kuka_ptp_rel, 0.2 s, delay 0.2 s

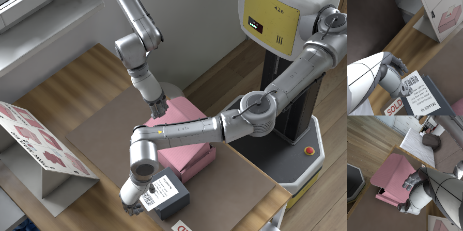R joints 94 61 -87 116 106 -51 -9, 572 -103 183, -7 -16 -98, 17 97 -17, 48, tips 13 19 134, 24 83 135, 6 83 135, -12 84 131. L joints 86 22 -74 44 83 -75 28, 811 90 116, -40 9 -91, -89 18 41, 45, tips 14 -20 134, 25 -82 136, 7 -81 136, -12 -82 131. Torso joints 696. Base. Camera 1228 713 1591, -39 -43 -82, -70 71 -4

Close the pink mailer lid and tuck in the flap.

R: PTP_REL {A1 6.09, A2 -6.52, A3 -3.27, A4 3.77, A5 -7.18, A6 -7.83, A7 21.51}
R: GRIP(81.2)
R: SET_thumb({thumb_x -1.1, thumb_y -6.5, thumb_z 0.1})
R: SET_index({index_x 0.0, index_y 6.1, index_z 0.1})
R: SET_middle({middle_x 0.0, middle_y 6.1, middle_z -0.4})
R: SET_ring({ring_x 0.0, ring_y 6.7, ring_z 0.1})
